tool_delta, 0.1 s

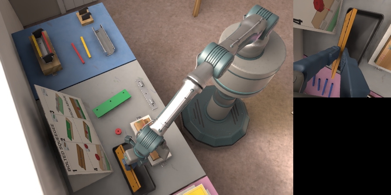R -55 1170 291, -31 94 -15, 84 35 41, 7. Base. Camera 2111, 1 88 47, 100 -1 0

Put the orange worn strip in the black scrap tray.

R500504512500500500493 B500500500
